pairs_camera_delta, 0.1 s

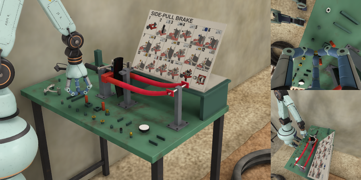R -247 17 1702, 4 90 44, 73 -33 60, 12, tips 0 -14 132, 12 7 133, -12 7 133. Base. Camera 826, -3 -90 -43

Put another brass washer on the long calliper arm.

position x=+20 y=-50 z=-8 rotation rx=-0.5 ry=-4.6 rz=-2.0 grip=-12 thumb thumb_x=+0 thumb_y=+6 thumb_z=-3 index index_x=-9 index_y=-5 index_z=-6 middle middle_x=+8 middle_y=-5 middle_z=-6
